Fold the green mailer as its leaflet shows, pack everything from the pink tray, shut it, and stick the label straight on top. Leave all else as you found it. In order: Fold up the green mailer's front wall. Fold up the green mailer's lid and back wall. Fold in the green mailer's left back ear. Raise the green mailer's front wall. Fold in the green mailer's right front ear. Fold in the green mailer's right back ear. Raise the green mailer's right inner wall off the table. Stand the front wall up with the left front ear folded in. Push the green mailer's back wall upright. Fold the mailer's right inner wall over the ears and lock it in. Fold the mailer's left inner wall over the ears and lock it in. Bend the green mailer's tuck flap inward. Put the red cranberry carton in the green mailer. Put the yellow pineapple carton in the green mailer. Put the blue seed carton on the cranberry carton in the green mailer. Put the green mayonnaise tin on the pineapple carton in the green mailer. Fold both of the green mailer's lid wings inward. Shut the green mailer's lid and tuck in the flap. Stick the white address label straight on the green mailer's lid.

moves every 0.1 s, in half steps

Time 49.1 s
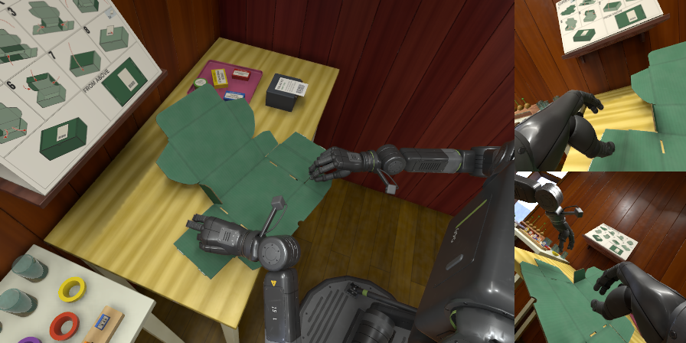C553 R552686384424564494436423495015t515532625i523562625m506562625r490540566l479539560e681676392 L478678339465583543590543490066t515494624i524413626m507413625r490460566l479461560e524679242

Re500482520
hold
Re499488512
hold
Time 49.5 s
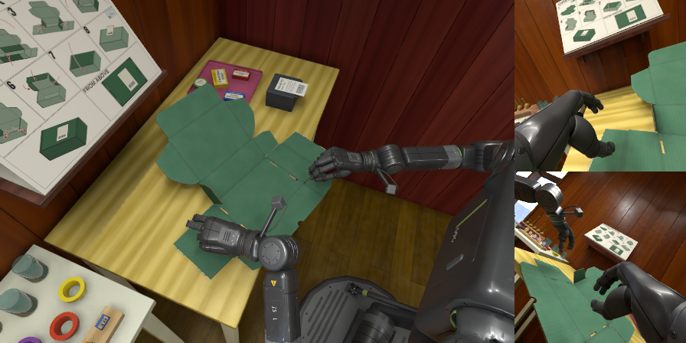C553 R552686384424564494436423495015t515532625i523562625m506562625r490540566l479539560e681673395 L478678339465583543590543490066t515494624i524413626m507413625r490460566l479461560e524679242

Re499490512
hold
Re499490510
hold
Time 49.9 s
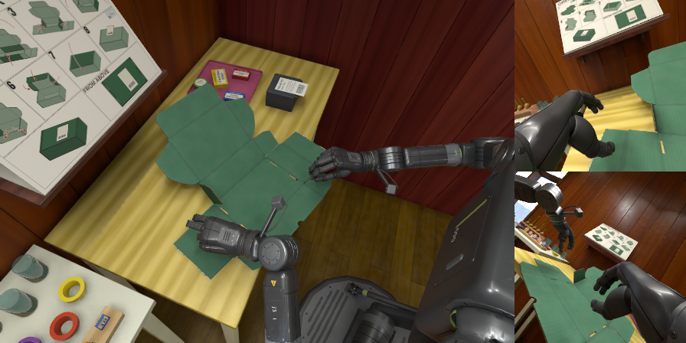C553 R552686384424564494436423495015t515532625i523562625m506562625r490540566l479539560e681671397 L478678339465583543590543490066t515494624i524413626m507413625r490460566l479461560e524679242

Re499492510
hold
Re499492510
hold
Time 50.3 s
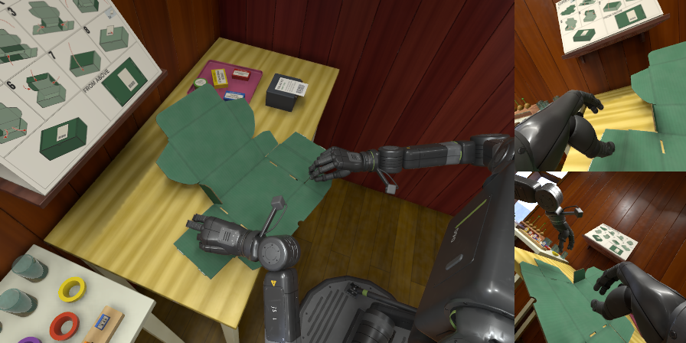C553 R552686384424564494436423495015t515532625i523562625m506562625r490540566l479539560e681670399 L478678339465583543590543490066t515494624i524413626m507413625r490460566l479461560e524679242

Re499490510
hold
Re497488512
hold
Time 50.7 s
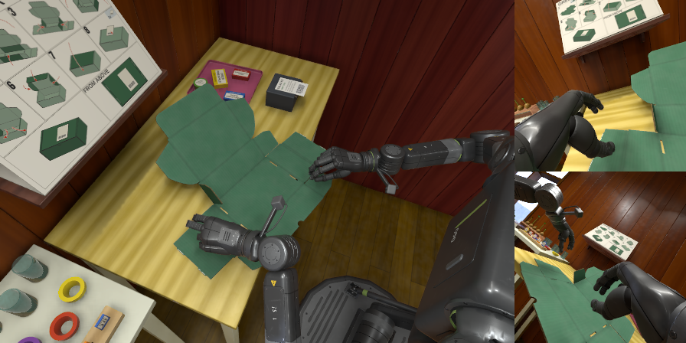C553 R552686384424564494436423495015t515532625i523562625m506562625r490540566l479539560e681668401 L478678339465583543590543490066t515494624i524413626m507413625r490460566l479461560e524679242

Re497486514
hold
hold
hold
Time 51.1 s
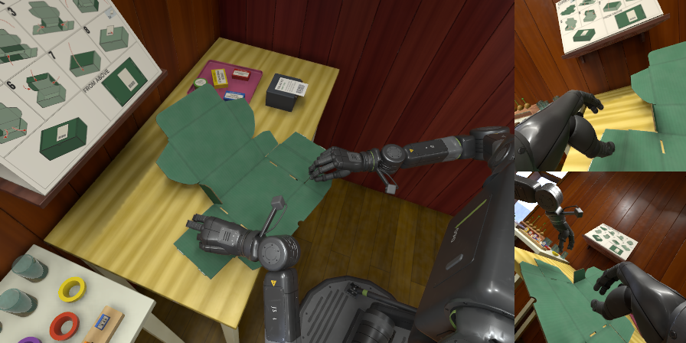C553 R552686384424564494436423495015t515532625i523562625m506562625r490540566l479539560e680666403 L478678339465583543590543490066t515494624i524413626m507413625r490460566l479461560e524679242

R503516464500510500500t500498500i500502500m500502500 L505500510494516502500
R506536428500518500500t500493500i500508500m500508500e495540467 L510500523490530503500
R507546406500524500500t500488500i500512500m500512500e494560445 L512500527486536505500
R507546412502524500500 L514500527486538505500
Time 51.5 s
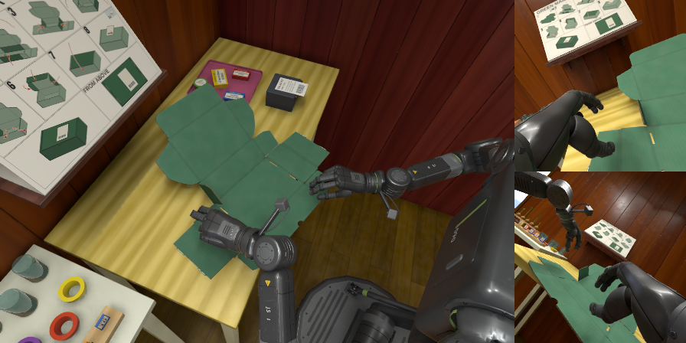C553 R553692373423564502436423502029t515525625i523569625m506569625r490540566l479539560e680673397 L480678342470586542586543472066t515494624i524413626m507413625r490460566l479461560e521676241

R505556430500518500500 L514500527486538505500
R501564456500512500500 L514502527488538503500
R500568480e505536434 L514500529488538503500
R494564498 L514502529486538503500
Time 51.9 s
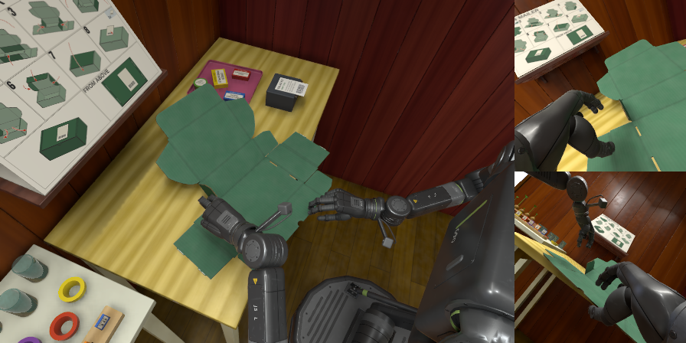C553 R554706363424564510436423508039t515520625i523574625m506574625r490540566l479539560e681685379 L484679349480589540571541443066t515494624i524413626m507413625r490460566l479461560e516670240

R483538517 L514500529486538505500
R470510528 L514500529488538505500
R463494535 L514500531488538503500
R463494531 L514502531486538503500
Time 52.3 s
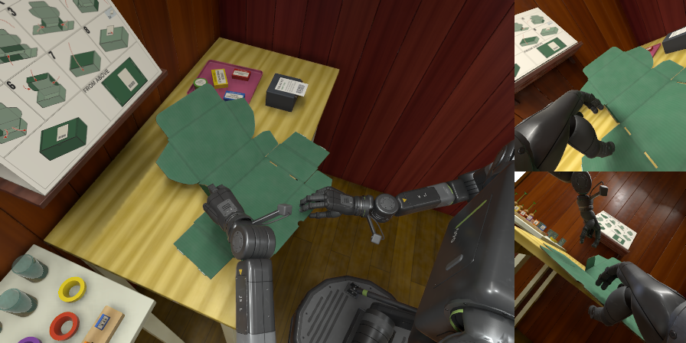C553 R547709368424564509436423508039t515519625i523574625m506574625r490540566l479539560e676687379 L487679355488593535551536422066t515494624i524413626m507413625r490460566l479461560e511664242

R478496520 L514502531486538505500
L516500529488538505500
R500498502 L518500529488538503500
L518500529486538503500
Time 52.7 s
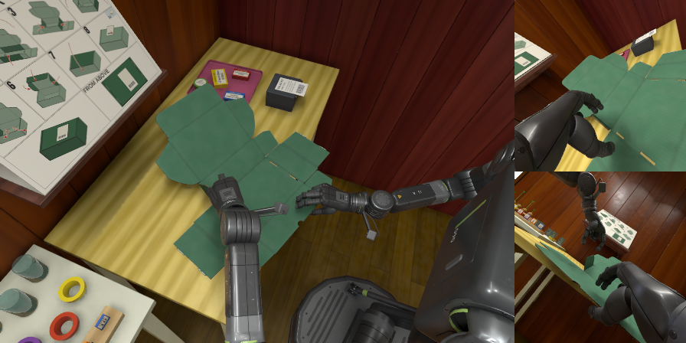C553 R545708370424564509436423508039t515519625i523574625m506574625r490540566l479539560e674688381 L490680361494596528527529408066t515494624i524413626m507413625r490460566l479461560e506658248

L516500529486538505500
L516500531486538505500
L516500529486538505500
L516500529488538505500
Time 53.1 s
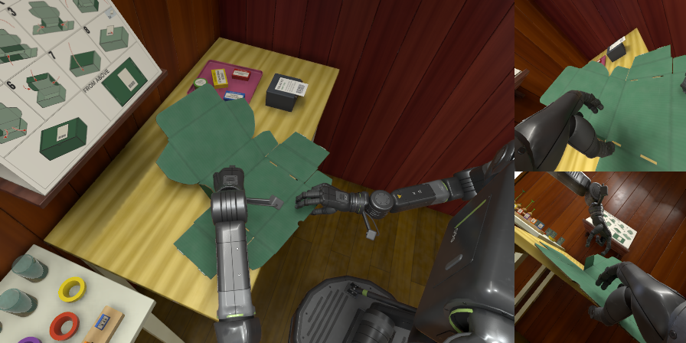C553 R545708370424564509436423508039t515519625i523574625m506574625r490540566l479539560e673688381 L493681367497598519500519402066t515494624i524413626m507413625r490460566l479461560e504652257

L516502529488538505500
L518502529486538505500
L518504531486538505500
L518510531486538505500
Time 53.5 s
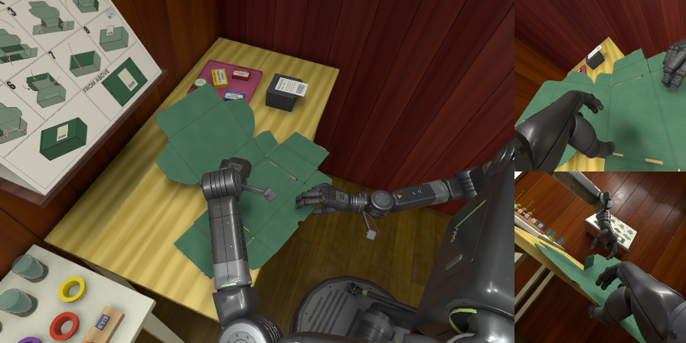C553 R545708370424564509436423508039t515519625i523574625m506574625r490540566l479539560e673688381 L497682373498599510473509404066t515494624i524413626m507413625r490460566l479461560e503649269

L516526529486536503500
L514542525488532503500
L509562515494520504500e517510537
L504578504498510502500e515522515
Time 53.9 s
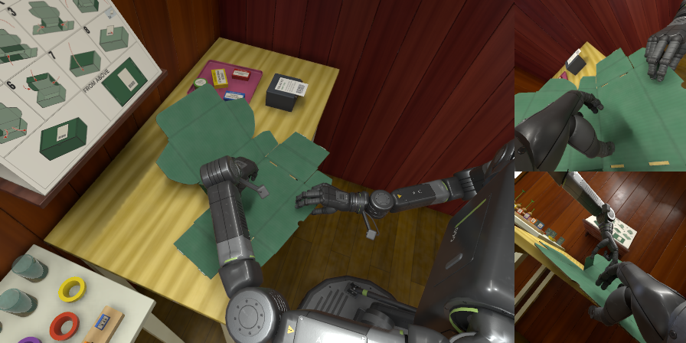C553 R545708370424564509436423508039t515519625i523574625m506574625r490540566l479539560e674687381 L499692377497600503455502411066t515494624i524413626m507413625r490460566l479461560e507648281

L500584498
L500584496
L500568498
R500492500500502500500 L500552500
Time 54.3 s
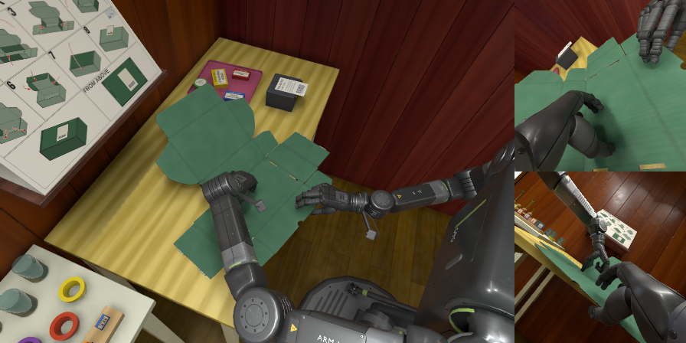C553 R545708370424564509436423508039t515519625i523574625m506574625r490540566l479539560e674688381 L499707378498600504454502411068t516496624i524413626m507413625r490460566l479461560e510655283

R496468502500508496500 L500530498
R489446507499514492500 L498530494t499496500
R481436513499516490500t499501500 Lt500494501m500502500
R475438518497520488500e448490546 Lt500489501i500502500m499504500r500500497l500500497
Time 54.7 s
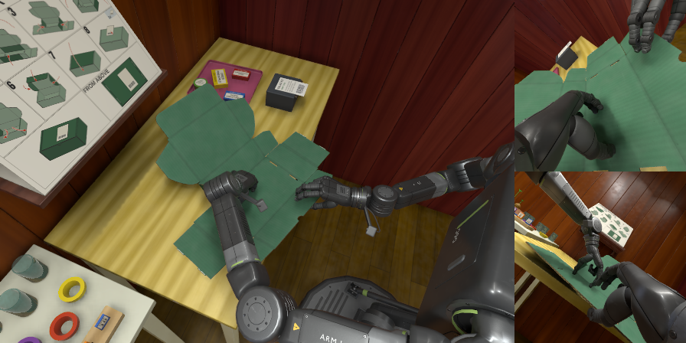C553 R544700371427567515434426514044t516515625i523574625m506574625r490540566l479539560e669685388 L499707378497600503455502411069t515497624i523413626m507413625r490460566l479461560e511655284

R466442525497522488500t499505499 Ll501500497
R459448533497520490500t499507499 Lr500500497
R453460538499520492500t499509499 Lt500491500m500500499r500500497l501499498
R448472544499520492500t500512499 Lt500492500i500502500m500499500l500500498
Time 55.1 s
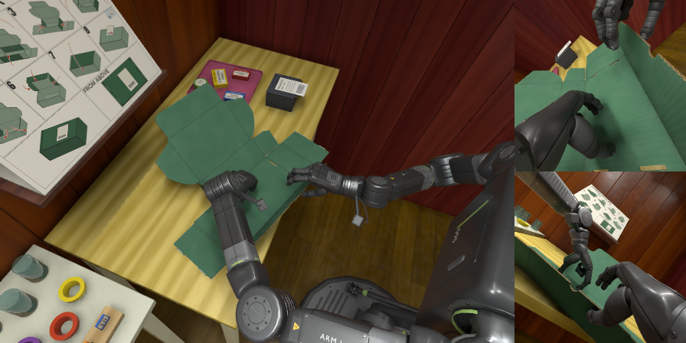C553 R536690379437573525432432527047t515512625i523574625m506574625r490540566l479539560e656686392 L499707378497600503455501411067t515496624i523412625m506417625r490460562l479460556e511655284

R446488546498516494500t500513499 Lt500493500r500499498l500500498
R444500548496510496500t500514498e447496512 Lt500494500m500498500l500500499
R448512544498506496500t500514498 Lr500499500
R457518539498502496500t501513498 Lt500495501r500500501l500500501
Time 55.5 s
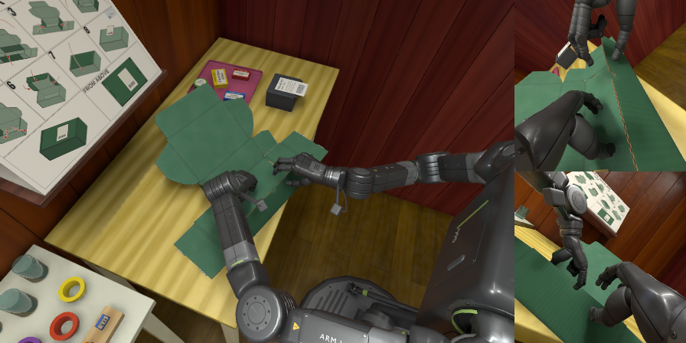C553 R528690386441576527431435532041t515518624i523574625m506574625r490540566l479539560e645686394 L499707378497600503455501411068t515496624i523412625m506415625r490459561l479460555e511655284

R474516524t501511499 Lt500496501i501502500m500499500r500500502l500500502
R489506511 Li501501500r500500502
R513494489502500502500t500504500 Lr500500502l501500502
R532484472502500504500t499502500 Lt500495500i501501500
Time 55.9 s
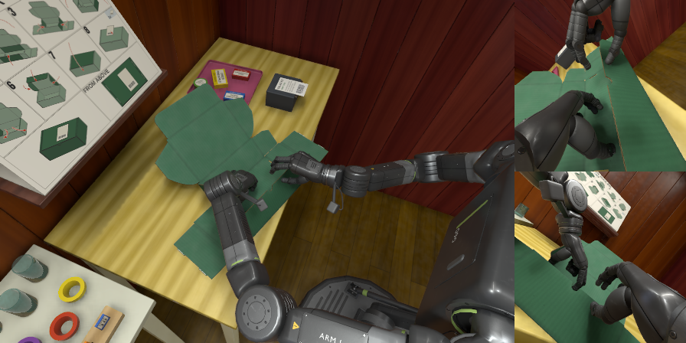C553 R527690387441576528431435532032t515527623i523574625m506574625r490540566l479539560e644685394 L499707378497600503455501411068t515496624i523413625m506414625r490459563l479460557e511655284

R543486461502496506500t499499500 Lt500494500
R543496461502492506500t499496500e546500496
R537508465502488504500t500495501 Lt500495501
R533514468502488504500t500495501
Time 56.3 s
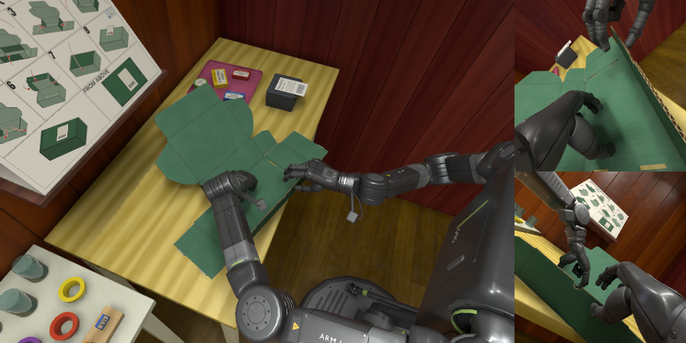C553 R536689379437574525432432527035t515524624i523574625m506574625r490540566l479539560e652686393 L499707378497600503455501411068t515496624i523412625m506414625r490459564l479460558e511655284

R530518470502488504500t500495501 Lt500496501
R530518472502488504500t500496500
R528518474502488504500
R526518476502490504500
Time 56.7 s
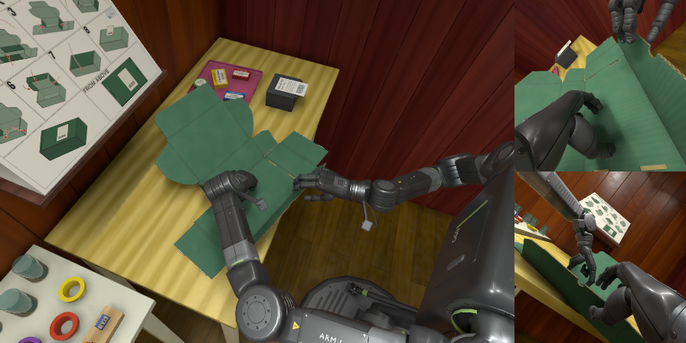C553 R543692373433571520432430520040t515519624i523574625m506574625r490540566l479539560e662685391 L499707378496600503455501411068t515496624i523412625m506414625r490459564l479460558e511655284

R515512483 Lt500495500
hold
hold
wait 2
Lt500496501
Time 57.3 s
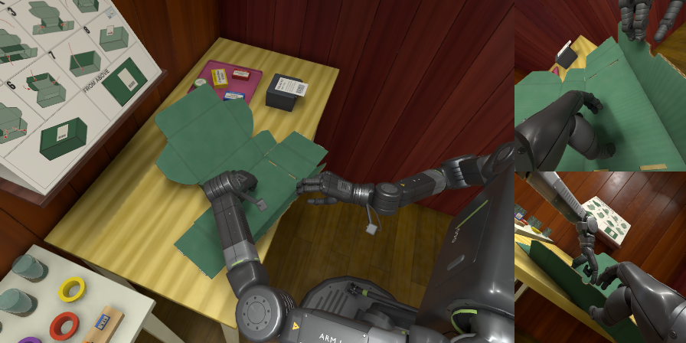C553 R544693372432570520432429519040t515519624i523574625m506574625r490540566l479539560e665685390 L499707378497600503455501411068t515496624i523412625m506414625r490459564l479460558e511655284

R496502502
R494502504 Lr500500501
hold
Ll500500501
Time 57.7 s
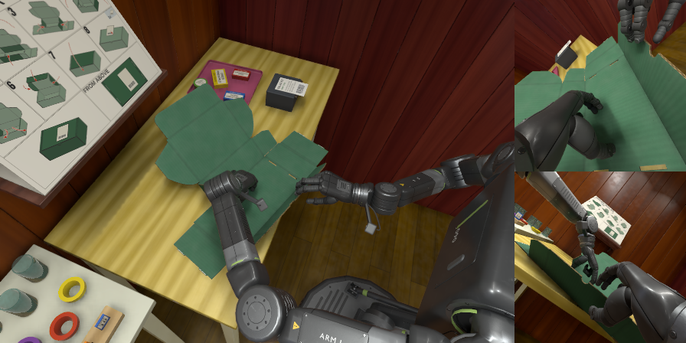C553 R544694372432570520432429519040t515519624i523574625m506574625r490540566l479539560e665685390 L499707378496600503455501411068t515496624i523412625m506414625r490459565l479460558e511655284

hold
Lt500495500
R513502511496494498500t500494500i500506500m500506500 Lr500500499l500500499
R542502531488484497500t500489500i500512500m500512500e556436555
R556502559482476495500t500489500i500511500m500511500
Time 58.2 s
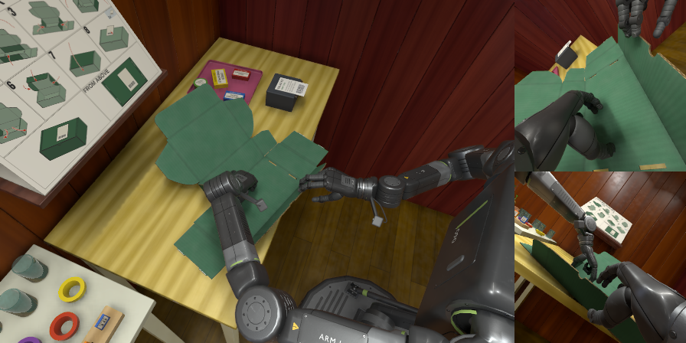C553 R547694374432572514431430518051t515514624i523580625m506580626r490540566l479539560e670680395 L499707378497600503455501411068t515496624i523412625m506414625r490459564l479460558e511655284

R550502580480472494500 Lt500496501
R539502591480472494500
R535502593480472494500 Lt500496501r500500501l500500501
R531504593480472494500
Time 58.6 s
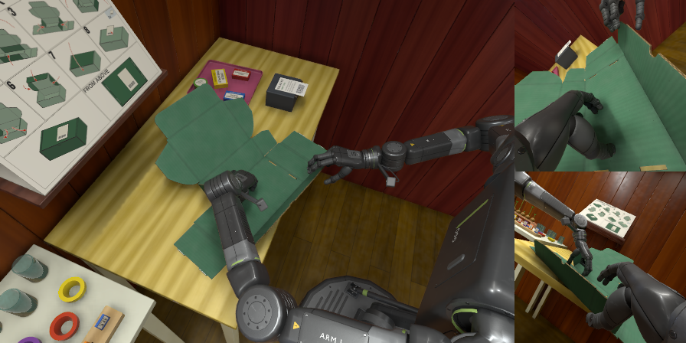C553 R558694393435575488424436512064t515507624i523586625m506587625r490540566l479539560e682659406 L499707378497600503455501411068t515497624i523413625m506414625r490460564l479460558e511655284

R529504591480472494500
R513500565484476497500 Lt500495500
R480494521492486499500 Lt500494500r500500499l500500499
R456490497496492498500
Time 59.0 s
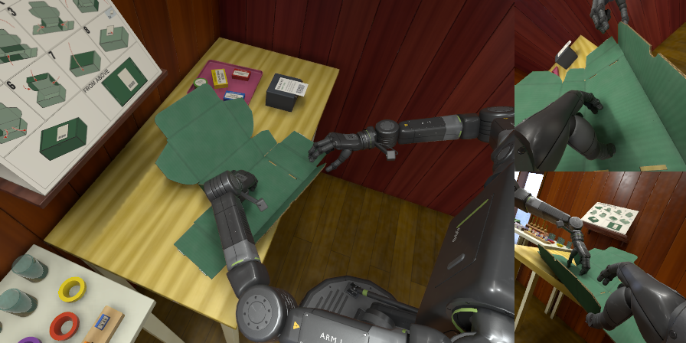C553 R559694403439574472422438507064t515507624i523586625m506587625r490540566l479539560e682654410 L499707378497600503455501411068t515496624i523413625m506414625r490459564l478460558e511655284

R447480506498494496500
R446474522498494496500 Lt500495501
R446472522498492496500e447486530 Lt500496501
R443474514498492494500e444486528
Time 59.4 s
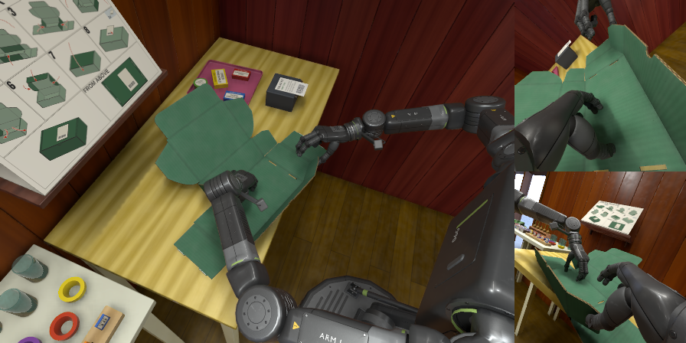C553 R549689406443575468420441504067t514505624i523586625m506587625r490540566l479539560e671651416 L499707378496600503455501411069t515497624i523413625m506414625r490460564l478460558e510655284

R438476501498492494500 Ll501500501
R439478489498490494500t501503501 Lr500500501
R441484479498490496500
R448490470498492496500t501504501 Lt500494500r499500500
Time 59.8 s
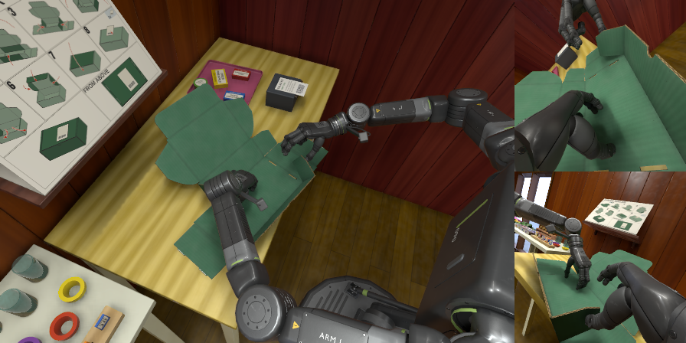C553 R539686404447577463418443500067t515504625i523586625m506587625r490540566l479539560e658649421 L499707378497600503455501411068t515497624i523413625m506414625r490460565l479460558e511655284

R453494458498492494500t501505500 Ll500500499
R464498451498492494500t501505500 Lr500500499
R472502446500492496500t501505500 Lt500495501
R484510443498492496500
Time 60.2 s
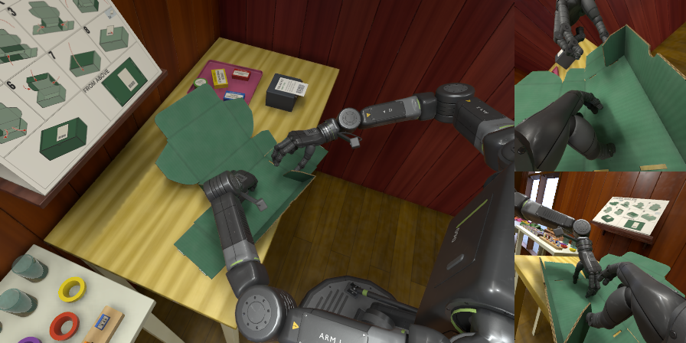C553 R531686394452578460416446495064t515507625i523586625m506587625r490540566l479539560e649646423 L499707378497600503455501411068t516496624i523412625m506414625r490460564l479460558e511655284

R493516441498492494500
R500522446498492494500 Lr500500501l500500501
R504526450500492496500
R505522464498494496500t501500500
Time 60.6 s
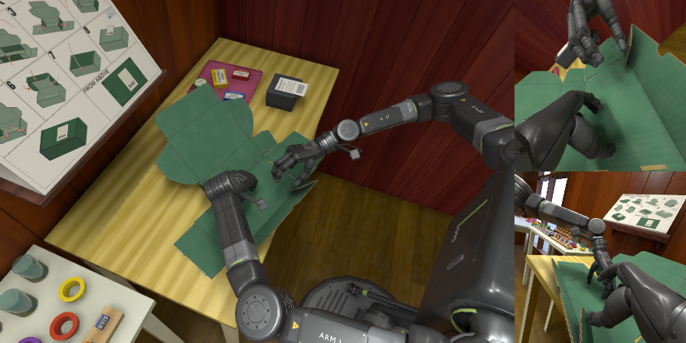C553 R532691382458580456414449490062t515510625i523586625m506587625r490540566l479539560e645646423 L499707378497600503455501411068t516496624i523413625m506414625r490460564l479460558e511655284

R502512480t501499500 Lt500494500r500500499l500500499
Rt501498499
hold
R497494512502502502500t500497500
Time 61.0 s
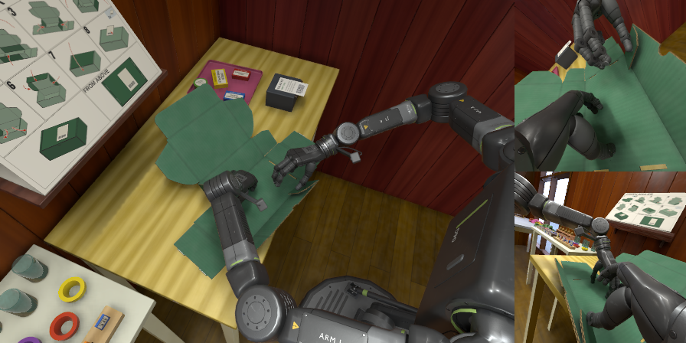C553 R532691381459580456414450490062t515509624i523586625m506587625r490540566l479539560e644646423 L499707378497600503455501411068t516496624i523412625m506414625r490460564l478460557e511655284

R493482534502506504500 Lt499495501
R496474552502510504500
R502474556502510504500t500498500 Lt499496501
R508478553502508504500 Lr500500501l501500501
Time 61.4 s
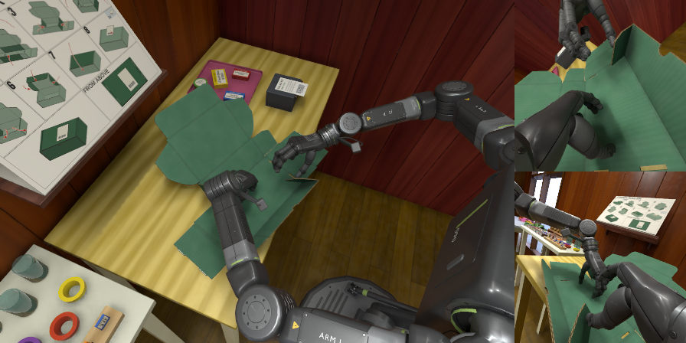C553 R532687390454579459415448494065t515506624i523586625m506587625r490540566l479539560e648645424 L499707378497600503455501411068t515497624i523413625m506414625r490460563l478460557e511655284

R514484549500508504500t500499500 Lt500495500
R520490546500508504500t500501500 Lt500494500
R523496538502506504500 Lr500500499l500500499
R523500534502506504500
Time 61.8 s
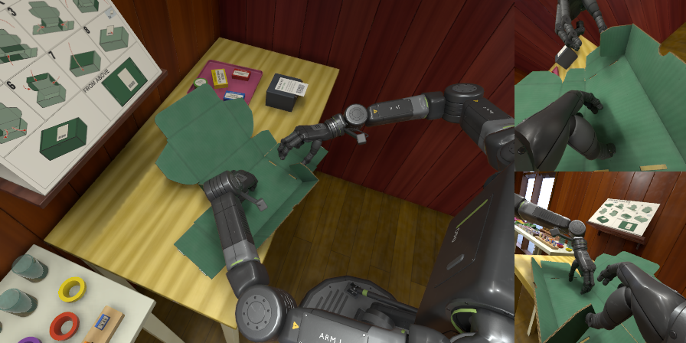C553 R537685400449577462417445498065t515506624i523586625m506587625r490540566l479539560e655646423 L499707378497600503455501411068t516496624i523412625m506414625r490460564l479461558e511655284

R526502532 Lt500495501
R529490538496510502500
R528468550488522499500 Lr500500501l500500501
R519462560482530497500
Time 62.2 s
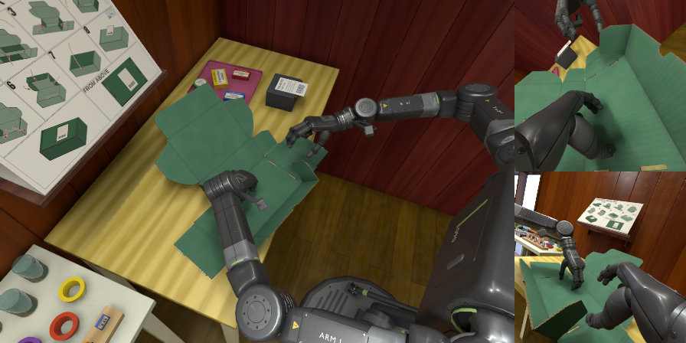C553 R543681409445575464418444510065t515507624i523586625m506587625r490540566l479539560e663644422 L499707378497600503455501411068t515497624i523413625m506414625r490460564l479461558e511655284

R505474569480532496500
R488502571478532496500
R472522574478532496500 Lt500494500r500500499l500500499
R462536573480532496500
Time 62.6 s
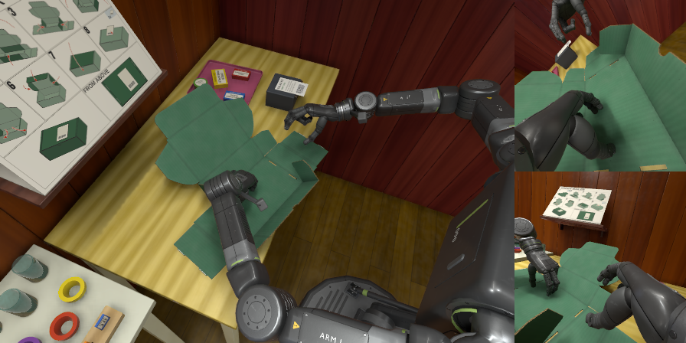C553 R540682424439571466421450537065t515507624i523586625m506587625r490540566l479539560e663642422 L499707378497600503455501411068t515496624i523412625m506414625r490460564l478461558e511655284

R460538575480532496500
R460540575480532496500
R460540575480532496500 Lt500495501
R460540575480534496500
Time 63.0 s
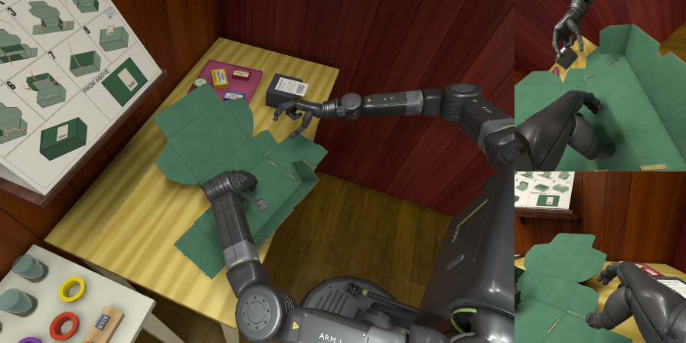C553 R532690440433568470431459560065t515507624i523586625m506587625r490540566l479539560e654646423 L499707378497600503455501411068t515496624i523412625m506414625r490460563l478461557e511655284

R462538575480534496500 Lt500496501r500500501
R462538575480532496500 Ll501500501
R460538573480532496500
R470530556486526497500 Lt500494500
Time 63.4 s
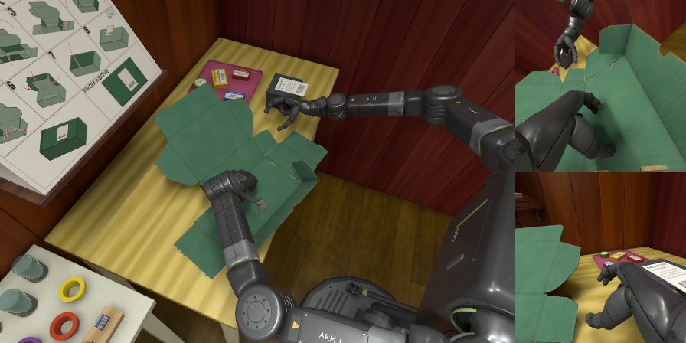C553 R525697454429566475445470578065t515507624i523586625m506587625r490540566l479539560e641648423 L499707378497600503455501411069t516497624i523413625m506414625r490460564l479461558e511655284

R484514529494514498500
Lr500499499l500500499
R498498500500502500500 Lt499495501
hold
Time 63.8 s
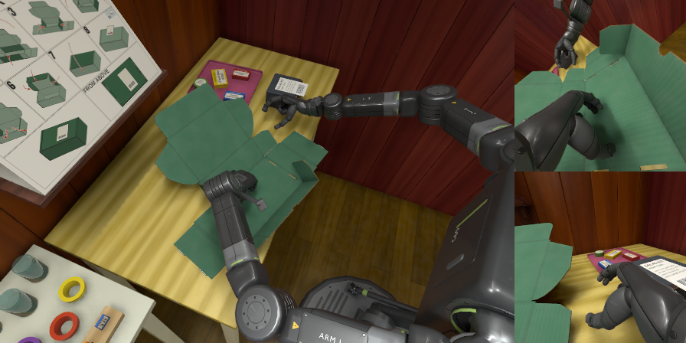C553 R523698458428565478450472582065t515507624i523586625m506587625r490540566l479539560e638648422 L499707378497600503455501411068t516496624i524413625m506414625r491459563l479461557e511655284

hold
Lr500500501l500500501
hold
R498500496 Lt500494500
Lr499500499l500500499
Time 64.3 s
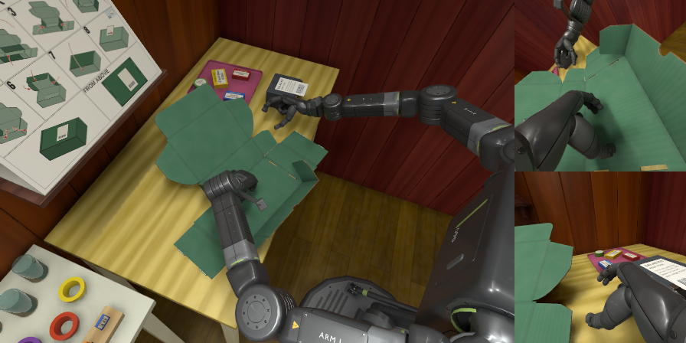C553 R523698457428565478450472582065t515507624i523586625m506587625r490540566l479539560e638648422 L499707378497600503455501411069t516497624i523413625m506414625r490459564l479461558e511655284

hold
hold
R485506491 Lt499495501
R469514482 Ll501500501
R460520479 Lt499496501r500500501
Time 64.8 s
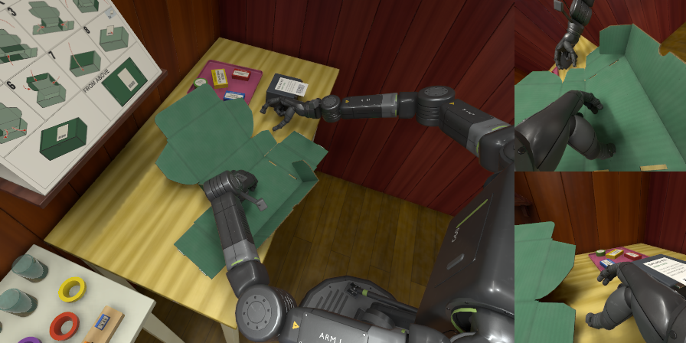C553 R520700456428565478450472582065t515507624i523586625m506587625r490540566l479539560e635649422 L499707378497600503455501411069t515497624i523413625m506414625r490459563l479461557e511655284

R465516481
R484492475504510498500 Lt500495500
R503468464510518497500 Lt500494500
R517454457514524497500 Li500502500r500500499l500500499
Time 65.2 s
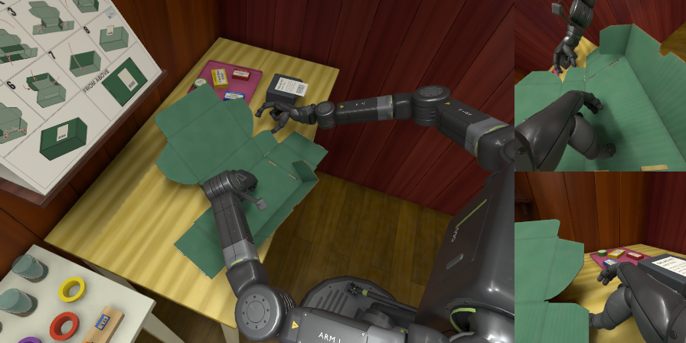C553 R517699451427567485455470584064t512507624i523586625m506587625r490540566l479539560e634647422 L499707378497600503455501411069t516497624i524413625m506414625r490459564l479461558e511655284

R516454449512526497500 Li500501501
R511458441512530495500t505498500
R503464434515530493500 Lt499495501
R495474431515532493500t504497500
